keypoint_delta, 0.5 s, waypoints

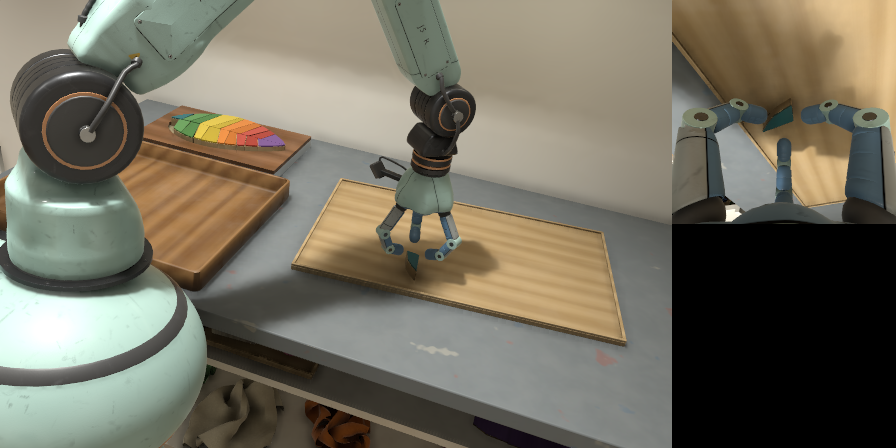R 183 560 871, 0 100 0, 92 0 39, 42, tips 0 -29 133, 25 14 133, -25 14 133. Base. Camera 600, 5 51 86, 100 -10 0

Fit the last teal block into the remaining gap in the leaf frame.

R500516500515500506483500493t500508500i491495500m508496500
